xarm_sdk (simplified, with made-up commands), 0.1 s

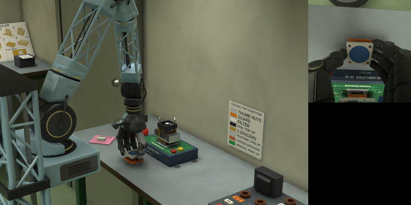R 475 112 52, 0 0 -100, 6 100 0, 56, tips 0 -41 176, 30 38 178, 0 38 178, -30 38 178. Camera -611 -1433 896, 58 75 -32, 79 -61 0
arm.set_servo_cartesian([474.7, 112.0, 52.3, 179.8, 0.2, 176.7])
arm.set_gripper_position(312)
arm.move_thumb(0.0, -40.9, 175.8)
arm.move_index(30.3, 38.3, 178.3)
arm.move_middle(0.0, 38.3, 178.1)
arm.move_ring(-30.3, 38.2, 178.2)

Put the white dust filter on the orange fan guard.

arm.set_servo_cartesian([474.1, 112.7, 40.2, 179.8, 0.2, 176.7])
arm.set_gripper_position(228)
arm.move_thumb(0.0, -32.9, 174.7)
arm.move_index(30.3, 33.9, 177.8)
arm.move_middle(0.0, 34.2, 177.6)
arm.move_ring(-30.3, 33.8, 177.7)
